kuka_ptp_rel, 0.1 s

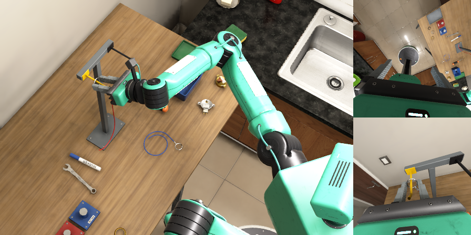R joints 44 89 -22 120 -143 87 -103, 536 -615 515, 65 -65 -40, -74 -65 -15, 30. L joints 157 0 -129 60 -19 105 -136, 502 -7 739, 0 0 -100, 0 -100 0, 110. Torso joints 793. Camera 650 188 1781, -21 -43 -88, -94 33 6

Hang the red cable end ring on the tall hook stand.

R: GRIP(16.2)
